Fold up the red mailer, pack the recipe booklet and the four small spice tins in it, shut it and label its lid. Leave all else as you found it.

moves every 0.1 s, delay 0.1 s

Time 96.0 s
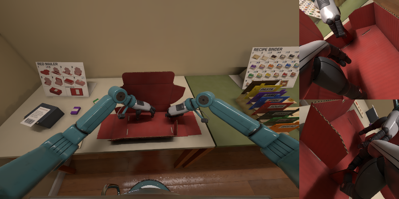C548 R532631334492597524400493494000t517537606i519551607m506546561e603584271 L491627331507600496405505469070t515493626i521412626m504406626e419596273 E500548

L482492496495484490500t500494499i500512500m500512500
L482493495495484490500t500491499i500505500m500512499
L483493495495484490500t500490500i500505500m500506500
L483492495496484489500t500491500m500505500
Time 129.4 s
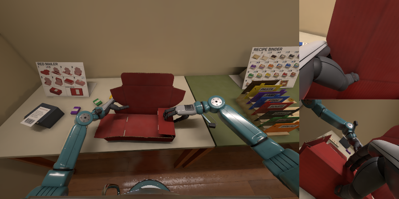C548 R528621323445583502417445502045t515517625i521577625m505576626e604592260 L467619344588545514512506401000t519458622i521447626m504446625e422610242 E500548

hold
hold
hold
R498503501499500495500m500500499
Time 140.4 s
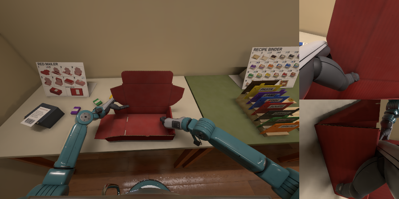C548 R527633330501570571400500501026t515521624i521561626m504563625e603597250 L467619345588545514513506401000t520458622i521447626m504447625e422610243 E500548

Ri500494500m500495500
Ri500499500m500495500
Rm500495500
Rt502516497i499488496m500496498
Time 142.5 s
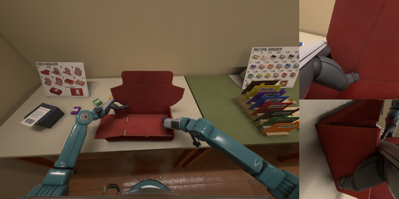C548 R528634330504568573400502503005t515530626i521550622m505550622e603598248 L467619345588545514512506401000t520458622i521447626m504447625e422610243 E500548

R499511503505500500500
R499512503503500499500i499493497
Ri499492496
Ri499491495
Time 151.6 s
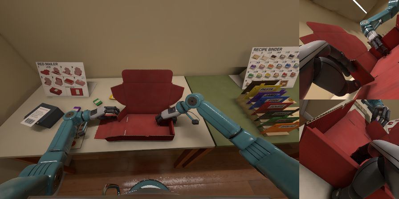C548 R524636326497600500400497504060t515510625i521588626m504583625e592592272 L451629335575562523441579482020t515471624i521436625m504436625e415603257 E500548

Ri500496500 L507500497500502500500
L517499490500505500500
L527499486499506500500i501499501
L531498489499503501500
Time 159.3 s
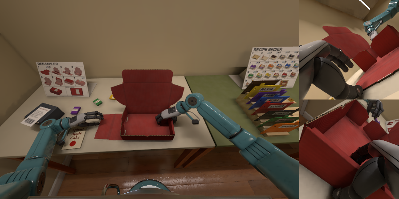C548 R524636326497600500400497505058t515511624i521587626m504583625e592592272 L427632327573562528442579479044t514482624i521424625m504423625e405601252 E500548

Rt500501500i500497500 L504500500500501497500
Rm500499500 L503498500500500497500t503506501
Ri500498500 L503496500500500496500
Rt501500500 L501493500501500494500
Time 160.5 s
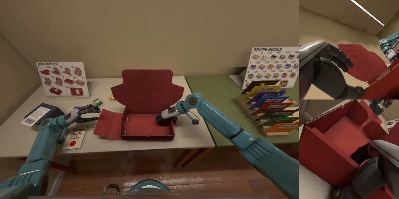C548 R524636326497600500400497505060t515510624i521587625m504583625e592592272 L432612326586541531461591487045t516483624i521424625m504423625e408603249 E500548

L523478500500504498500
L525480501500505498500t503498500
L526482501500506499500
L527484501499507500500t502501501
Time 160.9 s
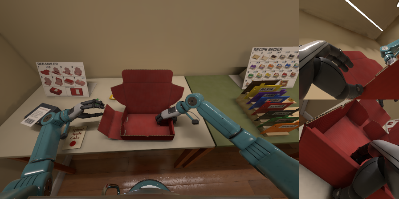C548 R524636326497600500400497505060t515510624i521587625m504583624e592592272 L441604326588540525462592489042t517480624i521424625m504423625e411605249 E500548

L529487501499507500500t501502501
L530490502500507500500
L530492502500506501500t500502500
L530494502499506502500t500502500
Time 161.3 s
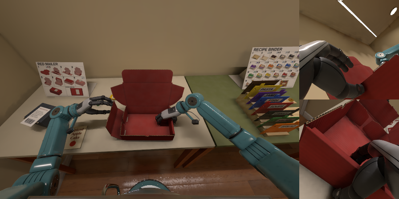C548 R524636326497600500400497505060t515510624i521587625m504583624e592592272 L454599326590541516460591493043t517482625i521424625m504423625e415605252 E500548

L530497502499506503500t499502500
L524499501500505502500t499502500
L512500501
L494503501500499501500t498501500e493499498
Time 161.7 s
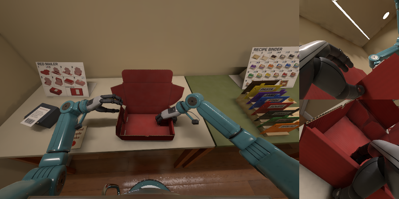C548 R524636326497600500400497505060t515510624i521587625m504583624e591592272 L463598326589544510457590495045t516483625i521424625m504423625e417605255 E500548

L475507501499495503500
L461510501499492504500
L456511501499491504500t499501500
L455513501499491505500
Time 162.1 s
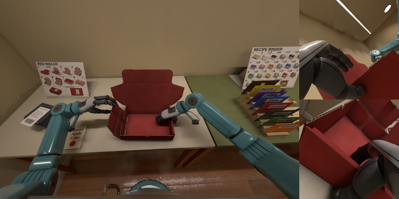C548 R524636326497600500400497505060t515510624i521587625m504583624e592592272 L449601327586548518453588490046t515484625i521424625m504423625e410604251 E500548

L454515501499491505500
L454520501499491505500t500499500
L455524501498492505500
L466521501498495504500
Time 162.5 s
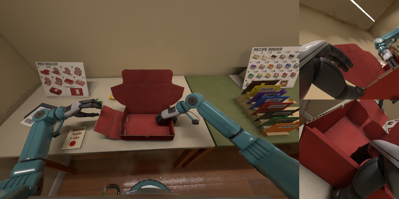C548 R524636326497600500400497505060t515510624i521587625m504583624e592592272 L430610327579554527449584482046t515484625i521424625m504423625e403601248 E500548

L484511501
hold
L500500501
hold
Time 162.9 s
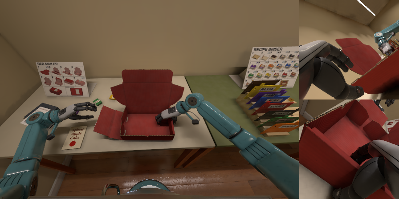C548 R524636326497600500400497505060t515510624i521587625m504583624e592592272 L425612327578556528448583481045t515484625i521424625m504423625e402600249 E500548

hold
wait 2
L500501502
hold
hold
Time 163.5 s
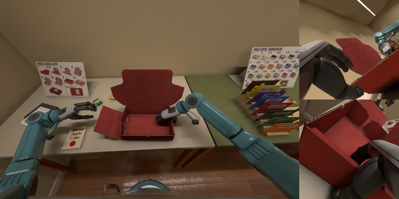C548 R524636326497600500400497505060t515510624i521587625m504583624e592592272 L425612327578556528447583481045t515484625i521424625m504423625e402600249 E500548

hold
L498510500500499500500
L495519500501499499500
L494524501501499499500
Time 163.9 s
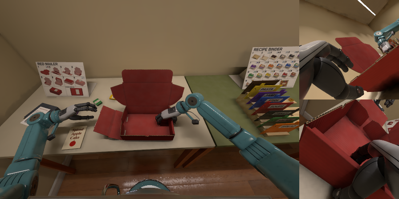C548 R524636326497600500400497505060t515510624i521587625m504583624e592592272 L424616327578555529448583481045t515484625i521424625m504423625e402600250 E500548

L496524502500499499500
L507522501500500499500
L518518500500502500500
L524507500500504500500
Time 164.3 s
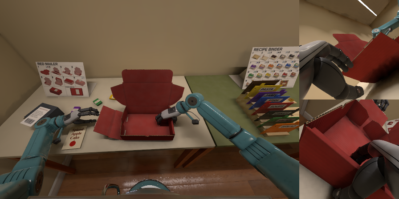C548 R524636326497600500400497505060t515510624i521587625m504583624e592592272 L427625327579554529449584481045t515484625i521424625m504423625e405601252 E500548

L525497499500505499500
L525492498500506499500
L525490499500507500500
L525489500500508500500
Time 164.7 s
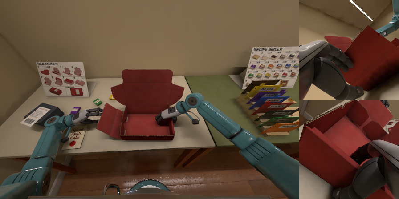C548 R524636326497600500400497505060t515510624i521587625m504583624e592592272 L438622326582553522448585486045t515484625i521424625m504423625e409603252 E500548

L525489500500509500500e504499505
L525490499500509501500
L526491499499509502500
L527494499499509503500
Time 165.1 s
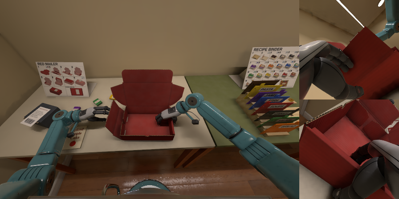C548 R524636326497600500400497504060t515510624i521587625m504583624e592592272 L448618325583555511446584492045t515484625i521424625m504423625e411603255 E500548

L528496499499508506500
L528498498500507509500i500499501
L528500498500506511500i500498501
L526504498499505514500
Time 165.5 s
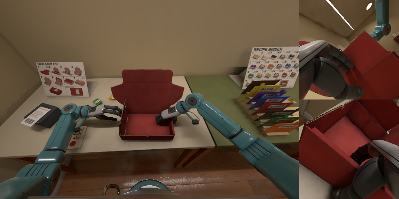C548 R524636326497600500400497505060t515510624i521587625m504583624e592592272 L460617324576564503436576498045t515484625i521425625m504423625e413603257 E500548

L523508499499503517500
L517510500500501519500
L511509500500500519500i501497500
L507508500500500519500i501500500
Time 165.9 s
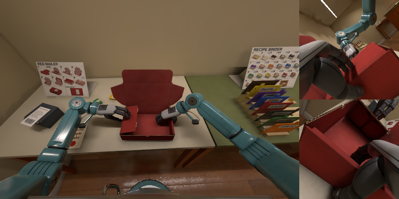C548 R524636326497600500400497505060t515510624i521587625m504583624e592592272 L466621324557582500418557500046t515484625i521422626m504424624e413602258 E500548

L506507501500500518500i500501500m500499501
L503505501500500512500
hold
hold
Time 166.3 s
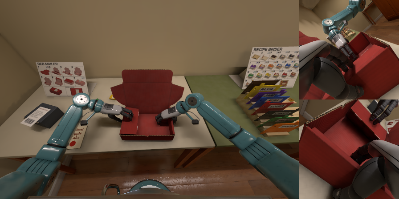C548 R524636326497600500400497505060t515510624i521587625m504583624e591592272 L467623324542591500409542500046t515484625i521423626m504423625e411601259 E500548

L500501501
hold
L501502501500500504500
L503505501500500512500
L504508501499500518500
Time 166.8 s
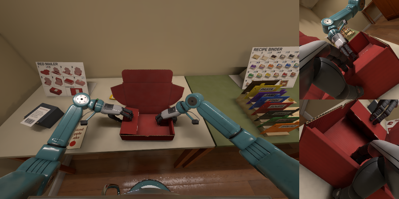C548 R524636326497600500400497505060t515510624i521587625m504583624e592592272 L467623324539592500408539500046t515484625i521423626m504422625e411600260 E500548

L503510501499500519500m499501501
L502510501503500516500
L500509501510499511500i500500499
L499508502515499506500m500502500
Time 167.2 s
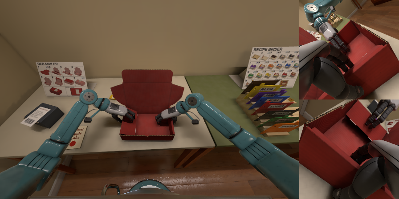C548 R524636326497600500400497505060t515510624i521587625m504583624e591592272 L468626324516599503401516500046t515484625i521423626m503422626e410599262 E500548

L499508503518500503500m500502499
L499507504519500502500i500501500
L499506504519499502500
L499506504519500501500m501500500
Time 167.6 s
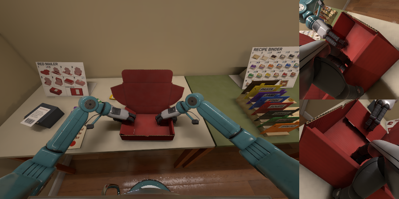C548 R524636326497600500400497505060t515510624i521587625m504583624e591592272 L468629326511595528401511503046t515484625i521422625m504424625e408602254 E500548

L498506504520501499500i500503500
L498505505520501498500
L498505505519501498500m500499500
L498504505519502498500
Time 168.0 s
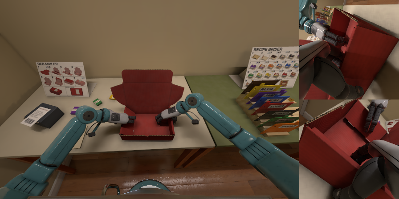C548 R524636326497600500400497505060t515510624i521587625m504583624e591592272 L468630328513584553401511507046t515484625i521422625m504424625e406604244 E500548

L498505505519502498500i499504501
L499506505517501498500
L499508504513500499500
L499509503508500499500
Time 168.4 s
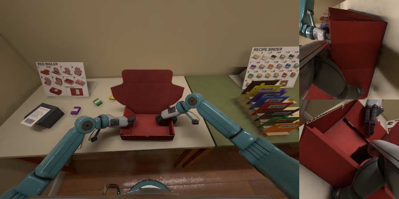C548 R524636326497600500400497505060t515510624i521587625m504583624e591592272 L467631330517567572401512512046t515484625i521423626m504423625e405605237 E500548

L500511502504500500500i500504499
L502512501e506503497
L504513501e508504498
L504512501
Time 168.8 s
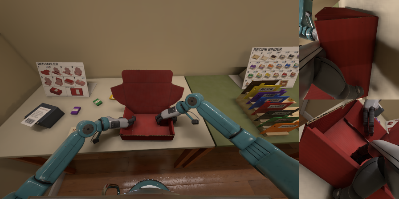C548 R524637327497600500400497505060t515510624i521587625m504583624e591592272 L468632331517564575401512512045t515484625i520425625m504423625e406605237 E500548

Li501500500
hold
hold
Li501500500
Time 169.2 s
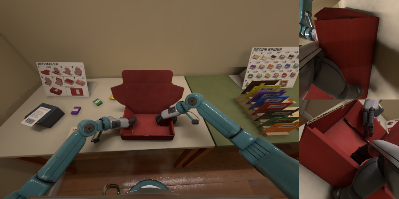C548 R524637327497600500400497505060t515510624i521587625m504583624e591592272 L468633331517565574402512513045t515484625i521425625m504423625e407605237 E500548

L501508501t500495500m500505500
L499504500503499501500
L498502500502496504500t500495500m500505500
L498502500499493507500t501500500m500505500
